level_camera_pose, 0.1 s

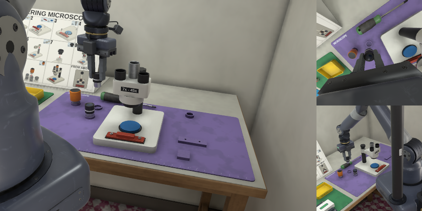R -169 276 764, 0 100 0, 92 0 -39, 27. Base. Camera 1177, 4 43 90, 100 -9 0
R458569441500600500592500461027 B500500500

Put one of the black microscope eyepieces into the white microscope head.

R458559441500600500595500470018
